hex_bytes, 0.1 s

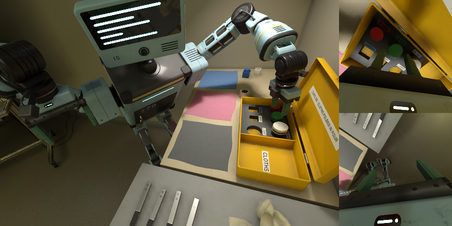R -332 286 325, 0 100 0, -86 0 -51, 110. L 393 497 540, 9 100 2, 14 0 -99, 52. Base. Camera 1397, -11 63 77, 99 16 0

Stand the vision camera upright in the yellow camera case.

8008008008008008000008077D57F3800800800875800800800
